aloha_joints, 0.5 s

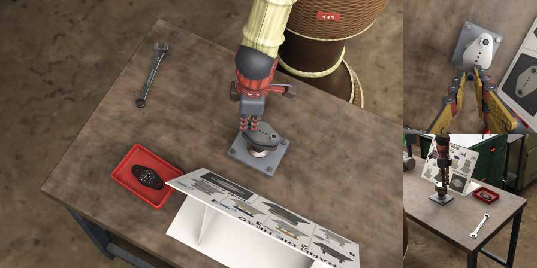R joints 19 24 40 89 0 27 67, 537 -171 133, -1 0 -100, 100 8 -1, 16. Torso joints 371. Camera 1139 -167 1356, -41 -8 -91, -15 99 -2
[0.326, 0.423, 0.703, 1.556, -0.001, 0.464, 1.168, 0.12, 0.371]

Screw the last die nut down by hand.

[0.327, 0.421, 0.705, 1.555, 0.008, 0.460, 2.304, 0.07, 0.371]
